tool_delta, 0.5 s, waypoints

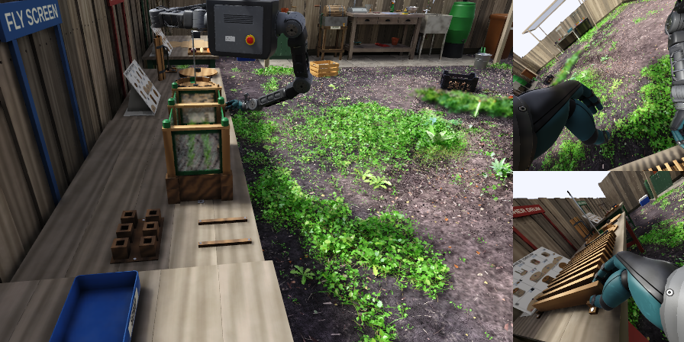R -191 743 2257, -95 31 -9, -10 -1 100, 19, tips 15 30 125, 24 64 126, 6 63 125, -10 40 66. L -153 364 2455, 1 100 0, -97 1 -23, 44, tips 15 -17 124, 24 -76 125, 6 -77 126, -10 -40 66. Base. Camera 1481, 1 47 88, 100 -2 0

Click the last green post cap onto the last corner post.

R500498505506500498501t500500500i500500500m500500500r500500499 L500500500500500500501t500500500i500499501m500500499r500500499
